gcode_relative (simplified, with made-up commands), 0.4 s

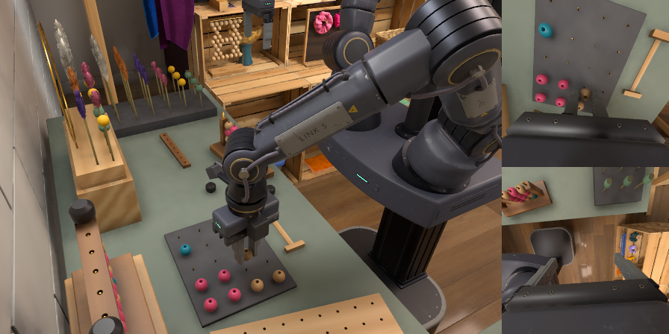R 230 -402 252, 0 0 -100, 0 -100 0, 110. L 531 152 55, 0 0 -100, -99 -17 0, 21. Base. Camera 737 580 612, -36 -72 -60, -90 44 1

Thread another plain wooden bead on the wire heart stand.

T2 G91 G1 X-35.6 Y-74.2 Z37.5 A0.0 B0.0 C0.0 S14.5
